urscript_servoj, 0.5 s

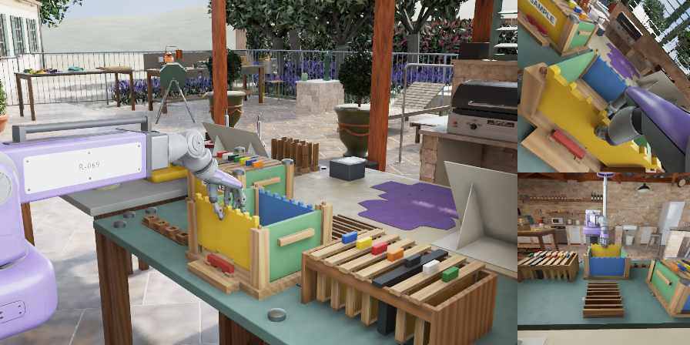R joints -16 86 40 -13 -50 18, 663 162 955, 2 -4 -100, 100 6 2, 7, tips 15 40 124, 22 62 123, 4 61 124, -13 75 119, -27 76 107. Torso joints 691. Base. Camera -96 -875 1398, 63 74 -25, 76 -65 0
servoj([-0.2862, 1.5019, 0.040, -0.2218, -0.8678, 0.3064])
rq_move(237)
set_thumb([0.015, 0.040, 0.124])
set_index([0.022, 0.062, 0.123])
set_middle([0.004, 0.061, 0.124])
set_ring([-0.013, 0.075, 0.119])
set_little([-0.027, 0.076, 0.107])
set_torso([0.691])
set_base([0.000, 0.000, 0.0000])

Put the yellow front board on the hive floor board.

servoj([-0.2869, 1.4486, 0.042, -0.2331, -0.8161, 0.3241])
rq_move(255)
set_thumb([0.017, 0.064, 0.112])
set_index([0.021, 0.054, 0.121])
set_middle([0.004, 0.050, 0.120])
